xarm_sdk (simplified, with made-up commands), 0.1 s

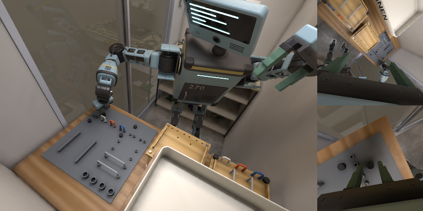R 213 -621 55, -17 -22 -96, -79 62 0, 41. L 499 10 582, 3 -43 -90, 23 -88 42, 110. Base. Camera 851 -291 780, -72 2 -70, -7 99 10
right.set_servo_cartesian([212.7, -620.5, 54.8, -180.0, -16.2, -128.2])
right.set_gripper_position(313)
left.set_servo_cartesian([498.9, 9.7, 581.8, 154.8, 3.9, 12.6])
left.set_gripper_position(850)
base.move(0.0, 0.0, 0.0)

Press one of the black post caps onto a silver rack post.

right.set_servo_cartesian([214.0, -620.4, 50.8, -179.9, -16.2, -128.1])
left.set_servo_cartesian([498.5, 9.3, 582.1, 154.8, 3.9, 12.6])
